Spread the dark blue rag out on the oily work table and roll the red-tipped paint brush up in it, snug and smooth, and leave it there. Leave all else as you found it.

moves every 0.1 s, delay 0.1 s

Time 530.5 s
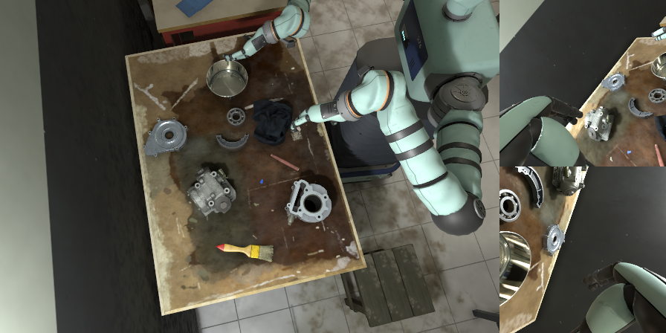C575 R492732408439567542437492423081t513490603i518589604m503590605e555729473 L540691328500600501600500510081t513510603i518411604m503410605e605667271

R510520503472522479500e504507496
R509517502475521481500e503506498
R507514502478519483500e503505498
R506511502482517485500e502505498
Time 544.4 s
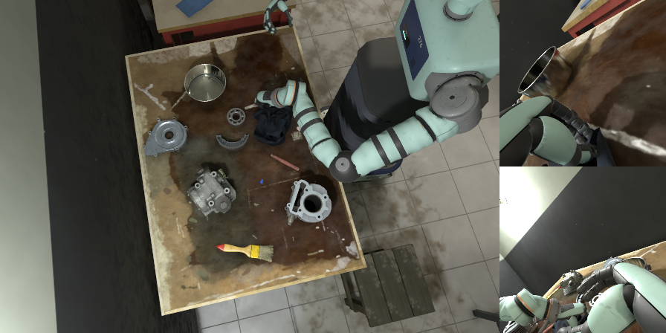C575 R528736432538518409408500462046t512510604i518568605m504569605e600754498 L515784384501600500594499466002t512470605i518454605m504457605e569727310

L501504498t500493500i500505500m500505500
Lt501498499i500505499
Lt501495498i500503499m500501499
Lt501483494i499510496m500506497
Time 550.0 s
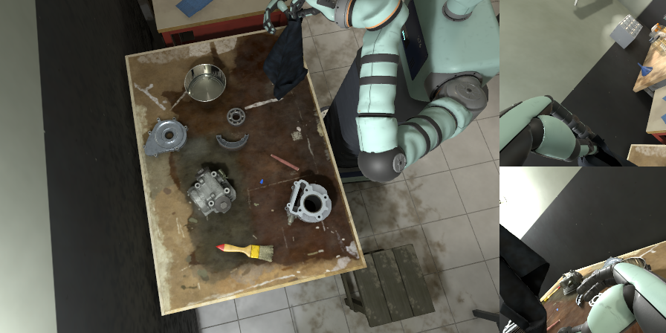C575 R528737432538518409408500462046t512510604i518568605m504569605e600754498 L528663385456587523577550460000t513466605i518457606m504461605e570667297

hold
hold
hold
hold
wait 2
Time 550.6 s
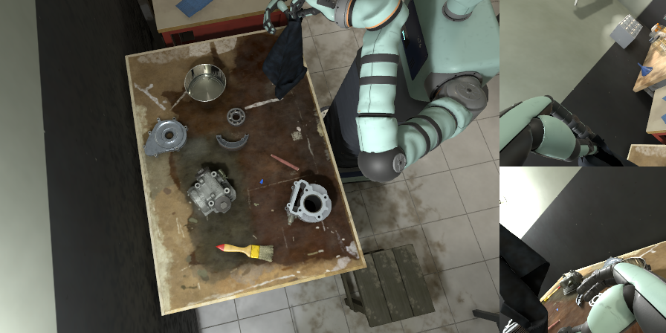C575 R528737432538518409408500462046t512510604i518568605m504569605e600754498 L528663385456587523577550460000t513466605i518457606m504461605e570667297

hold
hold
hold
hold
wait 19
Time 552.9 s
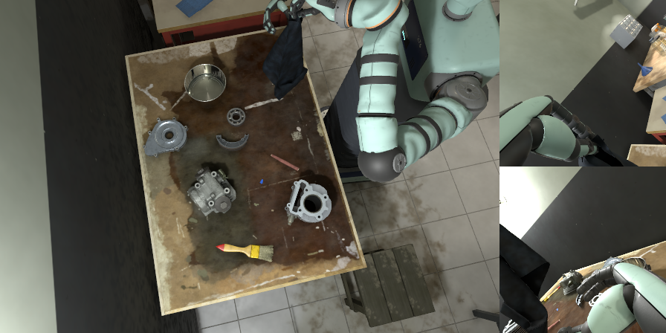C575 R528737432538518409408500462046t512510604i518568605m504569605e600754498 L528663385456587523577550460000t513466605i518457606m504461605e570667297

hold
hold
hold
hold
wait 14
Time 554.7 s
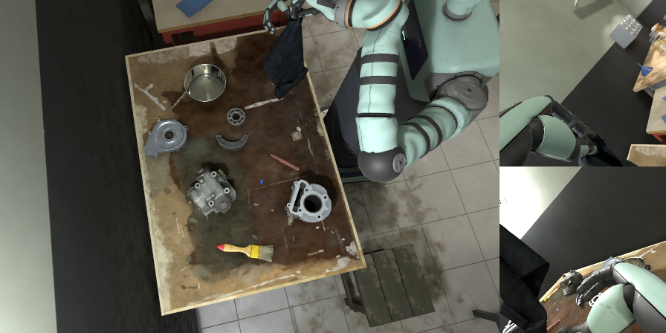C575 R528737432538518409408500462046t512510604i518568605m504569605e600754498 L528663385456587523577550460000t513466605i518457606m504461605e570667297

hold
hold
hold
hold
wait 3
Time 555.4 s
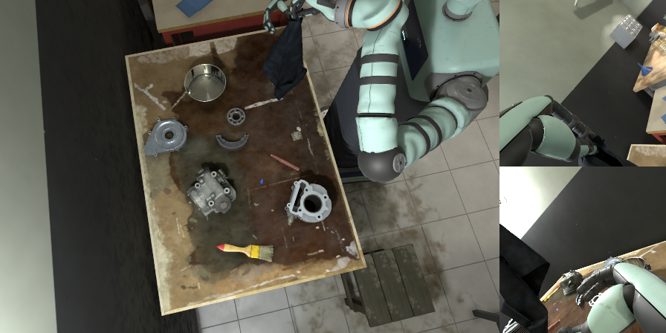C575 R528737432538518409408500462046t512510604i518568605m504569605e600754498 L528663385456587523577550460000t513466605i518457606m504461605e570667297

hold
hold
hold
hold
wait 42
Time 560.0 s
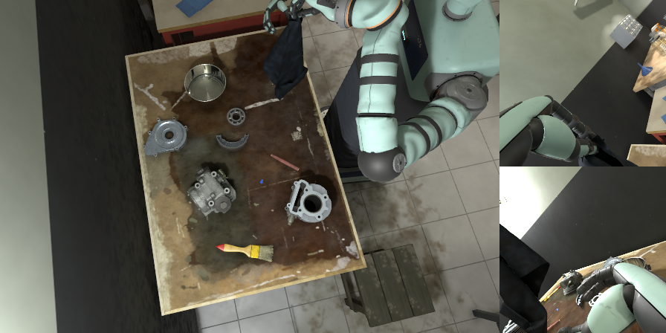C575 R528737432538518409408500462046t512510604i518568605m504569605e600754498 L528663385456587523577550460000t513466605i518457606m504461605e570667297

hold
hold
hold
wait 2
R504509483498499499500t500499500i500501500m500501500
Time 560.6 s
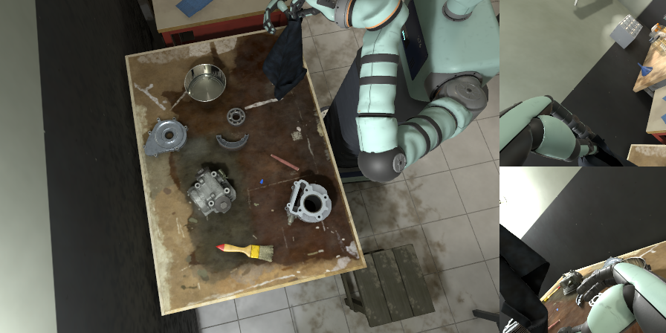C575 R528737432538518409408500462046t512510604i518568605m504569605e600754498 L528663385456587523577550460000t513466605i518457606m504461605e570667297

R507520466496499499500i500502500
R509524460495499498500t500499500m500501500
R509524460495498498500t500498500i500502500m500502500
R509521461496498499500e506515468
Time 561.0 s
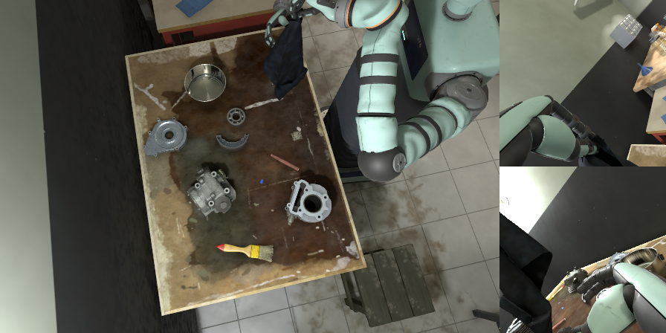C575 R530745418540511409408500460048t512509604i518570605m503570605e603761486 L528663385456587523577550460000t513466605i518457606m504461605e570667297

R510517463497499499500e506513470
R512511466e507510476
R513506469
R514503471
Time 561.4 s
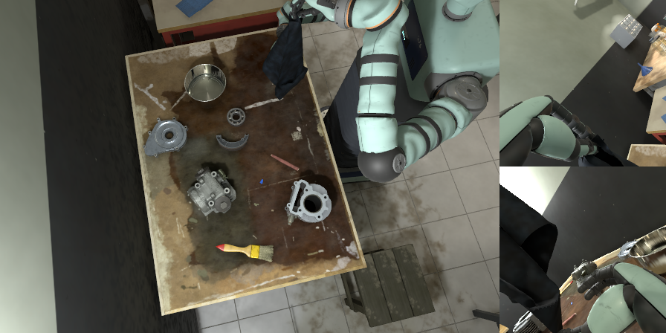C575 R534752404541507409409499458050t512508604i518571605m503571605e605765477 L528663385456587523577550460000t513466605i518457606m504461605e570667297

R513501474
R508500484
hold
hold
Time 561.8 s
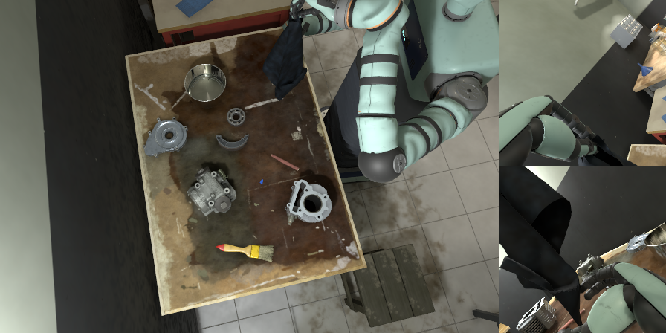C575 R538753393541507409409500459050t512508604i518571605m503571605e608767471 L529663385456587523577550460000t513466605i518457606m504461605e570667297

R501498501
hold
hold
hold
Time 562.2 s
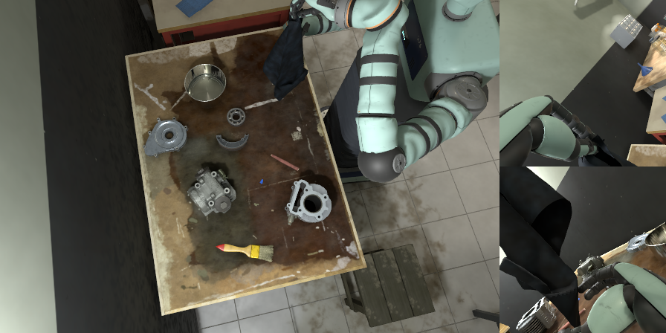C575 R538753394541507409409500459050t512508604i518571605m503571605e608767471 L528663385456587523577550460000t513466605i518457606m504461605e570667297

hold
hold
hold
hold
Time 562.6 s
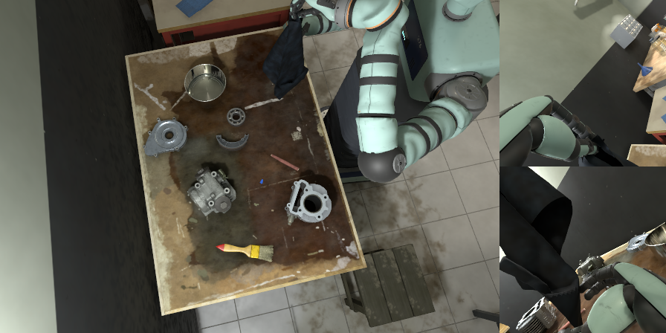C575 R538753394541507409409500459050t512508604i518571605m503571605e608767471 L528663385456587523577550460000t513466605i518457606m504461605e570667297

hold
hold
hold
hold
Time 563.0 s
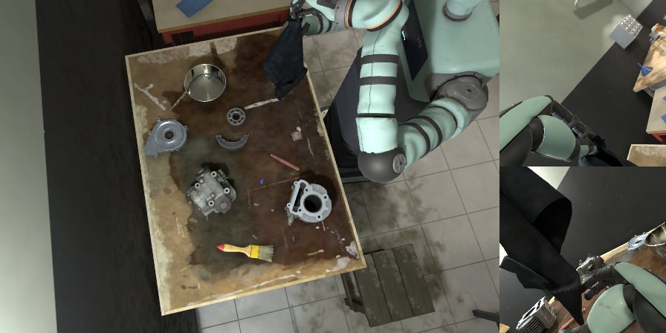C575 R538753394541507409409500459050t512508604i518571605m503571605e608767471 L528663385456587523577550460000t513466605i518457606m504461605e570667297

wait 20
R502498500t500504500i500496500m500496500
R503498500t501508500i499495500m500498500
R503497500t500502500i500498500
R503497500t500504500i500496500m500495500
hold
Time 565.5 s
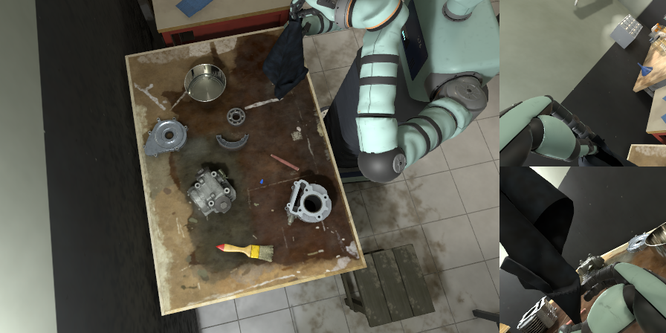C575 R539753394541507409409500459042t513513604i518567605m504568605e608767472 L528663385456587523577550460000t513466605i518457606m504461605e570667297

Rt500501500i500499500m500500501
Rt501512498i500492499m500497499
Rt502523494i499485497m500493498
Rt503531489i499479494m500488497
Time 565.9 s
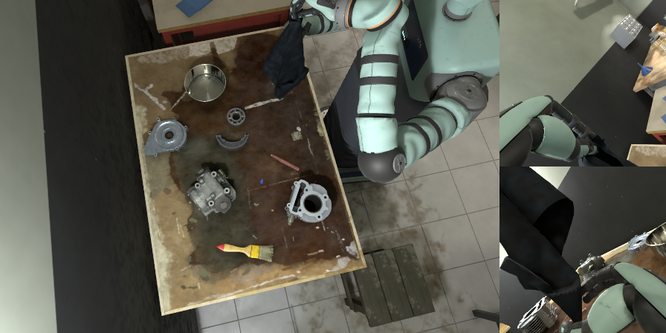C575 R539753394541507409409500459022t514525603i518557604m504562604e608767472 L528663385456587523577550460000t513466605i518457606m504461605e570667297

Rt502524491i499483495m500489498
Rt501515494i500489496m500491498
Ri500489497m500493499
Rt502511495i500487495m500495499
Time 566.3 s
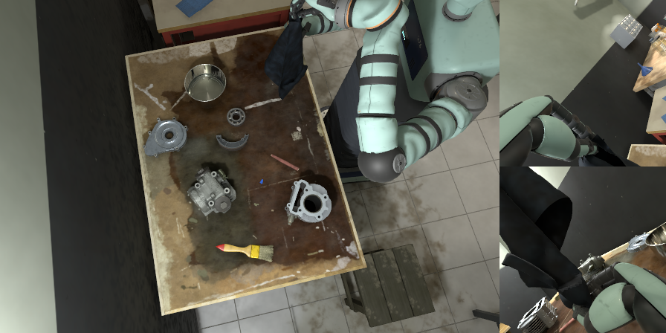C575 R539753394541507409409500459000t514541598i517548602m504550602e608767472 L528663385456587523577550460000t513466605i518457606m504461605e570667297

Rt502512495i499486495m500495500
Rt503513494i499485494m500495499
Rt503513494m500495499
Rt504515493i501483493m501494498
